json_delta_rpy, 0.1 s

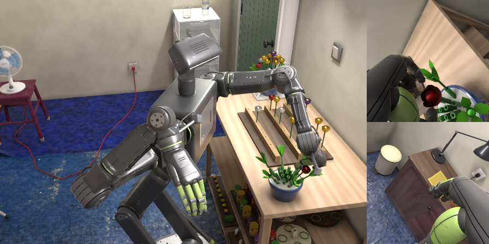R 201 -461 433, -1 0 -100, 82 -57 0, 96, tips 15 -12 123, 21 106 124, 4 106 125, -13 107 122, -28 104 102. L 485 79 191, -39 29 -87, -80 -57 17, 29, tips 15 -16 107, 16 -76 108, 6 -43 71, -10 -41 63, -21 -40 58. Base. Camera 472 -1177 1149, -31 79 -53, 93 36 -2

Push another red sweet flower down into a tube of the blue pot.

{"right": {"position": {"x": 0.0, "y": -0.7, "z": -0.3}}, "left": {"position": {"x": 3.8, "y": 18.1, "z": 7.6}, "rotation": {"roll": -0.5, "pitch": -0.2, "yaw": -0.5}, "index": {"index_x": 0.7, "index_y": 1.0, "index_z": 0.4}, "little": {"little_x": -0.2, "little_y": 0.9, "little_z": 1.2}}}
